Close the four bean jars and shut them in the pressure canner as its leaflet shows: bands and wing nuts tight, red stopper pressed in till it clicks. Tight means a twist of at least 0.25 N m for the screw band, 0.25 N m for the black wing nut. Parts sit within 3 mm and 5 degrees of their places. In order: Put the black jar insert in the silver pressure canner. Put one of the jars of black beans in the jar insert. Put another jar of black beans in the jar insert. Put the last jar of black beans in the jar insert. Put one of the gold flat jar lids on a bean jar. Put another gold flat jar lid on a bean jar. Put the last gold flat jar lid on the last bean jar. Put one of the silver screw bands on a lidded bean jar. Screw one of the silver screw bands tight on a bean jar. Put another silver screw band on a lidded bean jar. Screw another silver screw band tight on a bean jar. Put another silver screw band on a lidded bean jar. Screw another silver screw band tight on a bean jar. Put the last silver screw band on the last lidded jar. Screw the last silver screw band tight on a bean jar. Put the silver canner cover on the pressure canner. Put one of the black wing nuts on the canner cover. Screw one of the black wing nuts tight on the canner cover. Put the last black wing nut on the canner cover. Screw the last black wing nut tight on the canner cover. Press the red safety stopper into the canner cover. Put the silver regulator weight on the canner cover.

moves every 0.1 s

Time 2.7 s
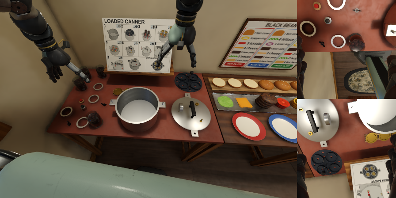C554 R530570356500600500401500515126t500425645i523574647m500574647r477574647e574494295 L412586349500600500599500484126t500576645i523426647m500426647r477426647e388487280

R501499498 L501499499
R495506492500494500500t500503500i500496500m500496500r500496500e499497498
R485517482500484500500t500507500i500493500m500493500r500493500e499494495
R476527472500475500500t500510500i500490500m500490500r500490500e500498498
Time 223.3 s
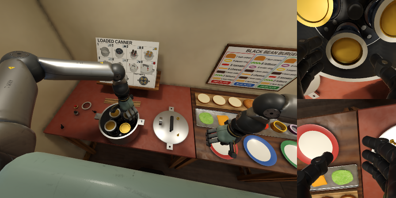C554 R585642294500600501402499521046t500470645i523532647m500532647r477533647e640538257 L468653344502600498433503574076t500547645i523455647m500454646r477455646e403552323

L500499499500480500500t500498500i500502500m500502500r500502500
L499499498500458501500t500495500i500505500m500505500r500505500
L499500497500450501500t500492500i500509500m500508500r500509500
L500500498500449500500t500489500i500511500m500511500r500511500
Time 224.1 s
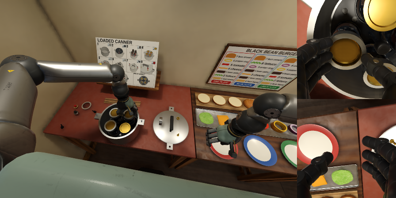C554 R585642294500600501402499521046t500470645i523532647m500532647r477533647e640538257 L468653343502600501415502447044t500532645i523471647m500470646r477470646e401554321

L499500498500450501500m500501500r500502500e503497502
L499500498500455501500t500492498i500505499m500504499r500504499
L499500498500472500500t500498500i500501500m500502500r500502500
Lt500495499i500503499m500503500r500503500
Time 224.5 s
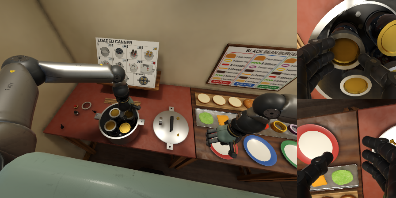C554 R585642294500600501402499521046t500470645i523532647m500532647r477533647e640538257 L467654343501600501454502411037t500528644i523474646m500473646r477473646e402555322

L499499499t500501501i500499501m500500501r500500501
Li500499500
L500500499m500499500
L499504499t500501500
L498508498500503500500
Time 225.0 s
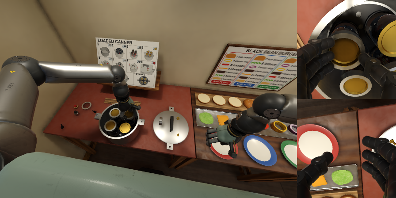C554 R585642294500600501402499521046t500470645i523532647m500532647r477533647e640538257 L467654343501600501454502411038t500528645i523473646m500473647r477473647e402555322

L497507498500522500500e501497501
L496508498499543500500
L497508499499553500500
L497508499499555501500i500500501
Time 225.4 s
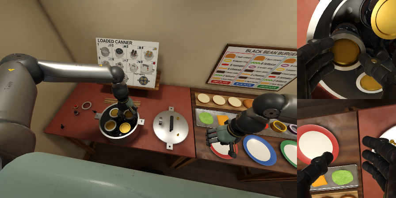C553 R585642294500600501402499521046t500470645i523532647m500532647r477533647e640538258 L467655344502600502415503447038t500529645i523473646m500473646r477473646e402553322

L497508500499555501500e507495504
L497508500499555501500r500499501e507494504
L498508500499555501500e509492505
L498508500499554501500
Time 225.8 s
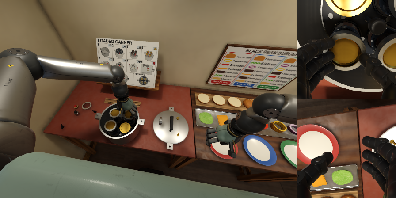C553 R585642294500600501402499521046t500470645i523532647m500532647r477533647e640538258 L467655345502600500404502526039t500529645i523474646m500473646r477474646e404549324

L498508499499555501500i500499502r500498501
L499508499500555501500t500499501
L499508499500555501500i500498502e512494506
L499508499500554500500r500497502e512492505
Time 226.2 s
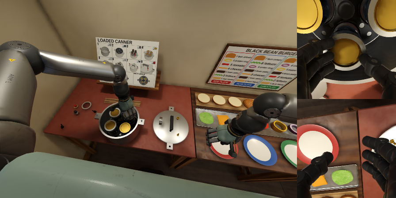C553 R585642294500600501402499521046t500470645i523532647m500532647r477533647e640538257 L468655345501600499453502588039t500529645i523474646m500473646r477474646e407545325

L500509499500555500500e512493505
L500509498500555500500e513495505
L500509497500555500500e506503503
L500509497500554500500i500498501r500497501
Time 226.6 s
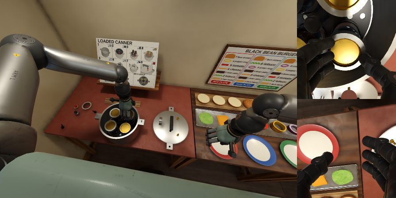C553 R585643294500600501402499521046t500470645i523532647m500532647r477533647e640538258 L468656345499600498533502594038t500528645i523473647m500473646r477473647e411542327

L500509496500555500500i500498501e503507502
L499509496500555500500r500497501e503505502
L499509495500555499500i500498501e500507500
L498509495500555499500e501507500
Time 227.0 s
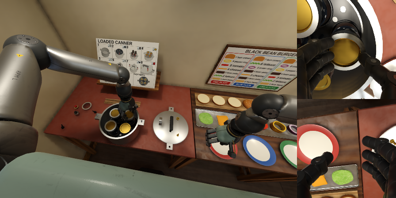C553 R585643294500600501402499521046t500470645i523532647m500532647r477533647e640538258 L469656345498600500592502540037t500528645i523473647m500473646r477473646e412542327

L498509495500555500500e501505501
L497509495499555500500e498508500
L496509495499554499500t500501499e498505499
L496509495499555499500
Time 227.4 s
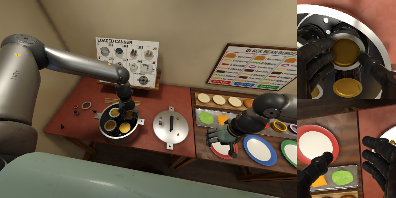C553 R585642294499600501402499521046t500470645i523532647m500532647r477533647e640538257 L469655344498600501592502460037t500528645i523473647m500473646r477473646e411541327

L496509496499555500500
L496508496499551500500t500501500
L497502497498532499500
L498497498498509499500t500501501
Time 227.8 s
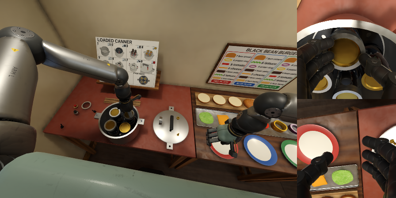C554 R585641294499600501402499521046t500470645i523532647m500532647r477533647e640538257 L468655343499600503546503411038t500529644i523472647m500473646r477473647e412537327

L500497500499484499500
L501497500500466500500i500501500r500501500
L500498500500459500500t500499500i500502499r500502499e501507501
L500499500500457500500
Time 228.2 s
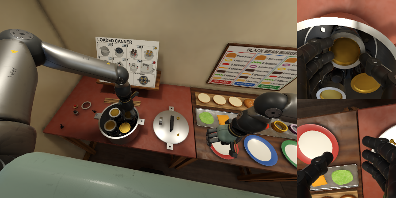C554 R585642294500600501402499521046t500470645i523532647m500532647r477533647e640538256 L469654343498600501578502437039t500529645i523472647m500473646r477472647e412539326

L500500500500458500500
L500501500500461500500
L500504500500475500500
L498509498500491500500
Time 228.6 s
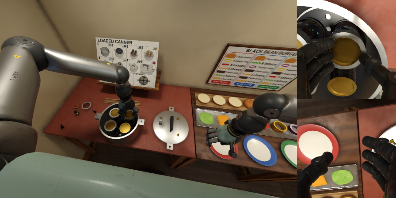C554 R585642294500600501402499521046t500470645i523532647m500532647r477533647e640538257 L469656343498600500599502486038t500529645i523473647m500473646r477473647e411543326

L497511498
L496515497
L496516497t500501501
hold
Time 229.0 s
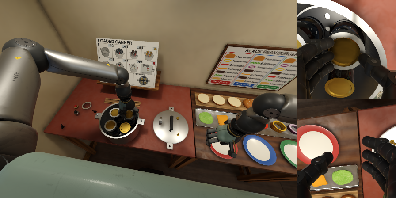C553 R585642294500600501402499521046t500470645i523532647m500532647r477533647e640538258 L469656344499600501599501488037t500528644i523472646m500473646r477473646e410544327

Lt500499501m500501500
Lt500496500i500502500m500503499r500502500
L495516497500503501500
L495518497500514501500m500502500
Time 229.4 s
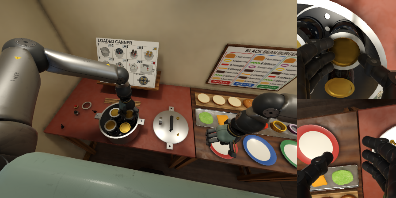C553 R585642295499600501402499521046t500470645i523532647m500532647r477533647e640538258 L469656344499600501599501486035t500527644i523472646m500475646r477472645e410544327

L494519496499526501500e507502503
L494520496499532501500e505508503
Re500499500 L494520496500533502500e501514501
L494519496500533501500
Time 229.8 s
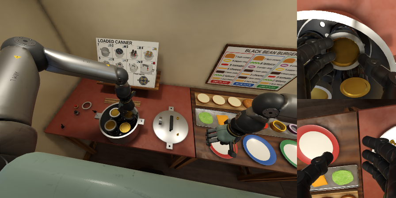C553 R585642295499600501402499521046t500470645i523532647m500532647r477533647e639538259 L469656344500600502584501447034t500527643i523471646m500475646r477471645e409544328

L493519497499533501500
L494519497499534501500
L494519496500532501500
L494519495500520501500
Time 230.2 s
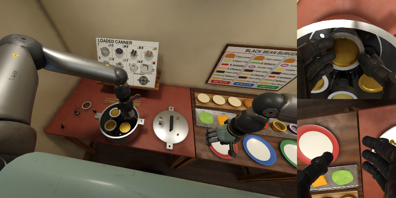C553 R585642295499600501402499521046t500470645i523532647m500532647r477533647e639538259 L468656344500600502551501414033t500526643i523471645m500475646r477472645e410541327

L495519496500508501500
L495519497t500496501i500504501m500501500
L498501501500499500500
Lt500495500i500505500m500502499r500505500
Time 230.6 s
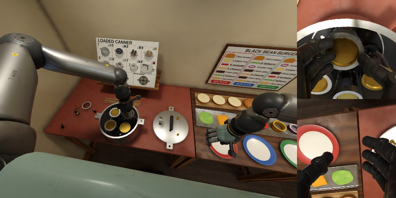C553 R585642295500600501402499521046t500470645i523532647m500532647r477533647e639538258 L468656344500600502548501412032t500525643i523472646m500476646r477473646e410541327

Lt500495499i500505499r500505500
hold
Lt500495499i500504500m500502500r500503500
L499493498500501500500t500499500i500500501m500500501r500501500
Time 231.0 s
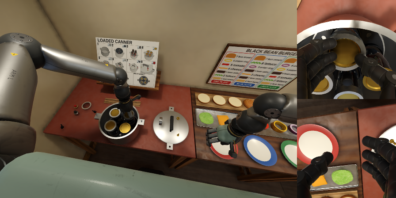C554 R585642294500600501402499521046t500470645i523532647m500532647r477533647e640537257 L468656343500600502548502412027t500522643i523476645m500477645r477475645e410541326

L499476498t500511503i500490502m500489502r500491502
L490464503500497500500t500526503i500477502m500477502r500478502
L472466509500490500500t500530502i500476501m500476501r500475501
L457480514500483500500i500481499m500480499r500481499
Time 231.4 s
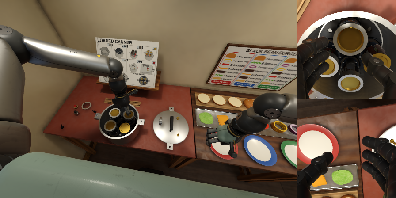C554 R585642294499600501402499521046t500470645i523532647m500532647r477533647e640537257 L463644345500600502554502416060t500538646i523460648m500460648r477460648e402534322

L448496518500480500500t500514499
L443507520500478500500
L442511521500478500500r500498500e475507483
L443511521500478501500
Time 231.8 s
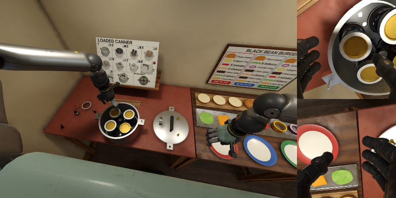C554 R585642294500600501402499521046t500470645i523532647m500532647r477533647e640538257 L439645354500600501578501437084t500551645i523450647m500450647r477450646e389535313

L444510520501478501500
L445510519501478501500
L445509520500478501500
L445510520500478501500
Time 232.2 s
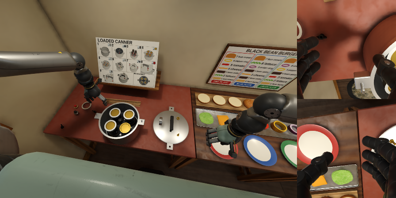C554 R585642294500600501402499521046t500470645i523532647m500532647r477533647e640538257 L414649363498600501594502467085t500552645i523450646m500449646r477449647e382539308

L444510520500477501500
L445513519500478501500
L447518519501479501500
L452527517501481501500
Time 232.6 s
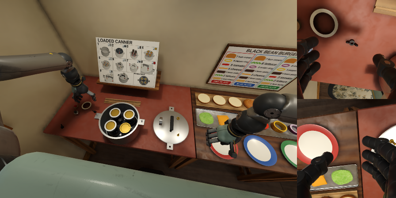C554 R585642294500600501402500521046t500470645i523532647m500532647r477533647e640538257 L390656372498600500600502500085t500552645i523450646m500449646r477449647e383545308

L461537514501485501500
L473542510501489501500
L486539505501494501500
L496528501
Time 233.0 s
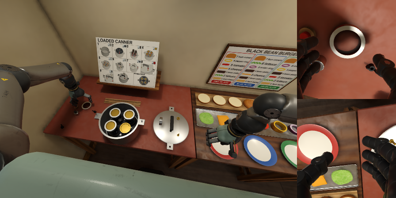C554 R585642294500600501402500521046t500470645i523532647m500532647r477533647e640537257 L377671376497600499598503517085t500552645i523450646m500449646r477449647e392559314

L500512499
L501501499501500500500
L501499498
hold
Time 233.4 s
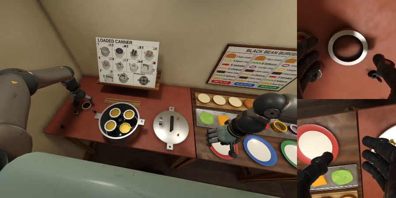C554 R585642294500600501402500521046t500470645i523532647m500532647r477533647e640538257 L377676377497600500598503518085t500552645i523450646m500449646r477449647e393562315

hold
hold
L502499499
hold
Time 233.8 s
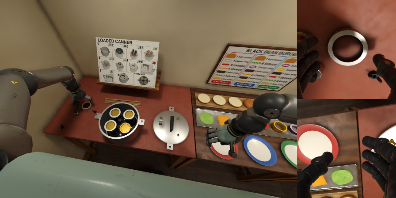C554 R585642294500600501402500521046t500470645i523532647m500532647r477533647e640538257 L377677377497600500598503518085t500552645i523450646m500449646r477449647e393562315

hold
hold
L500511499500499500500t500497500i500503500m500503500r500503500
L500521499t500495500i500502500m500502500r500502500
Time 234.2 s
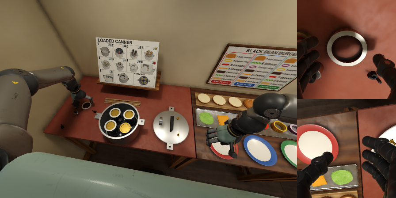C554 R585642294500600501402500521046t500470645i523532647m500532647r477533647e640538257 L377678377497600500598503519085t500552645i523450646m500450646r477450647e394564315

L501516499500499500500t500497500r500501500
L501504500t500499500i500501500m500501500r500501500
L501499499500500500500t500496500i500503500m500503500r500503500
Lt500492500i500505500m500505500r500505500
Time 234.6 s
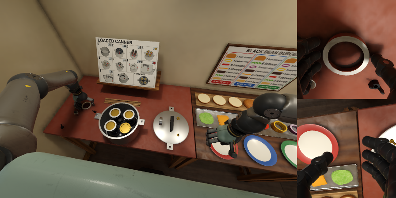C554 R585642294500600501402500521046t500470645i523532647m500532647r477533647e640537256 L377683377497600499598503519080t500549645i523452646m500452646r477451647e398568316

Lt500501500i500501500m500501500r500501500
R500500499 Lt500503500i500499500
hold
L500500499t500499500i500504500m500504500r500504500
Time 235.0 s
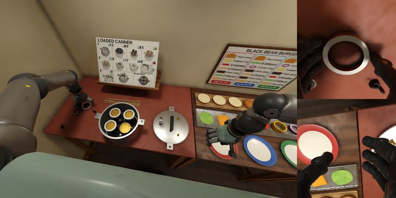C554 R585642294500600501402500521046t500470645i523532647m500532647r477533647e640538257 L377683377497600499598503519077t500548645i523453646m500453646r477453647e398568316

Lt500494500i500509500m500508500r500508500
L500500499t500490500i500512500m500511500r500511500
Lt500489500i500510500m500511500r500511500
Lt500503500i500505500m500499500r500505500
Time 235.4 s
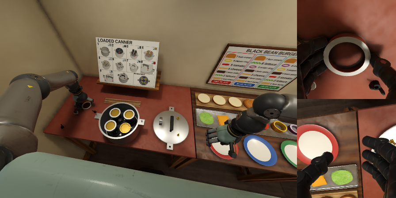C554 R585642294500600501402500521046t500470645i523532647m500532647r477533647e640538257 L377683378497600499598503519069t500544645i523464646m500458647r477463647e399568317

Lt500501500i500500501m500501500r500501500
Lt500490499i500504500m500506500r500503500
Lt500479497i500509499m500511499r500508499
Lt500471494i500513497m500514498r500513497
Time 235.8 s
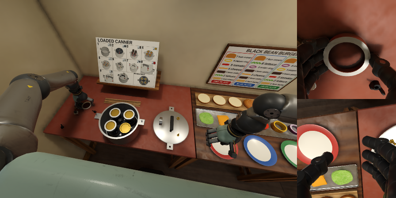C554 R585642294500600501402500521046t500470645i523532647m500532647r477533647e640538257 L377683378497600499598503519068t500543645i523465647m500458647r477465647e399568317

Lt500474495m500515499r500512498
Lt500473494i500514497m500517498r500514497
L500499497
hold
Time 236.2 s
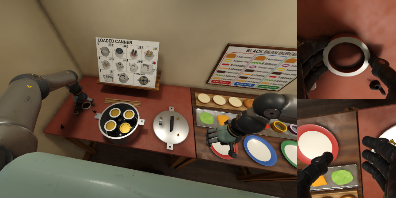C554 R585642294500600501402500521046t500470645i523532647m500532647r477533647e640538257 L377683377497600499598503519067t500542645i523466647m500458646r477465646e398568316

hold
hold
L502481498
L503462497
L507449493500499500500
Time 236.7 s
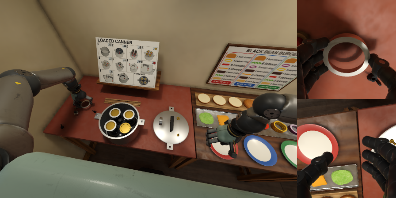C554 R585642294500600500402500521046t500470645i523532647m500532647r477533647e640538256 L377676377497600500598503519067t500542645i523466647m500458646r477465646e393561314

L514445488500498500500e473459486
L523448484500496500500e477462484
L530454479499495500500
L538462474499495500500
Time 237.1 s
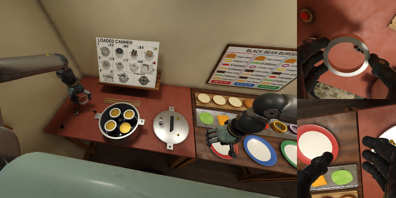C554 R585642294500600501402500521046t500470645i523532647m500532647r477533647e640538257 L387654371497600500597503524067t500542645i523466647m500458646r477465646e381545306

L543470471499494500500
L546479468499493500500
L549485467500493499500
L549491467500493499500
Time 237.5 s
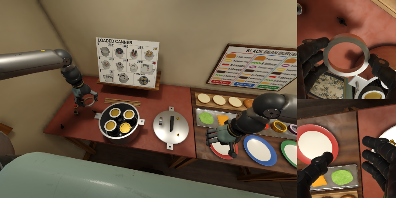C554 R585642294500600501402500521046t500470645i523532647m500532647r477533647e640538257 L406644358497600500594503534067t500542645i523466647m500458646r477465646e375541300

L550495466499493500500
L549497466499493500500e510498511
L550498467499493499500e513498514
L550498467499493499500e516498517
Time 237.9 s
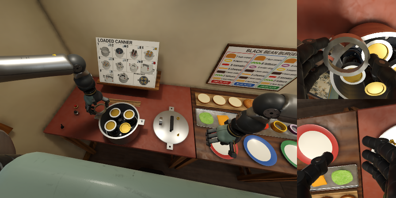C554 R585642294500600501402500521046t500470645i523532647m500532647r477533647e640538257 L426642345497600499591503542067t500542645i523466647m500458646r477465646e378540303

L549498466500493500500
L549497466500493500500
L549498466500492499500
L548500466500492499500
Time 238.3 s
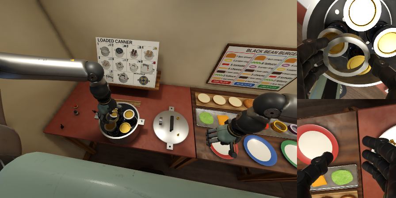C554 R585642294500600501402500521046t500470645i523532647m500532647r477533647e640537257 L450641329497600499585503553067t500542645i523466647m500458646r477465646e388540313

L545503468499493500500e538504527
L534511476499495500500e533507522
L521517485e524512514
L509512493500499499500e511508506
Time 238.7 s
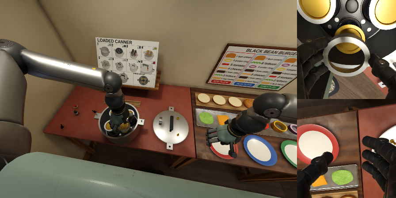C554 R585642294499600501402499521046t500470645i523532647m500532647r477533647e639537257 L465646318497600498580504559067t500542645i523466647m500458646r477465646e401544322

hold
hold
hold
hold
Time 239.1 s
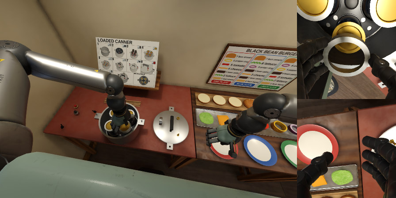C554 R585642294500600501402500521046t500470645i523532647m500532647r477533647e640537257 L466647318498600498580503560067t500542645i523466647m500458646r477465646e402544322

hold
L499500500
hold
hold
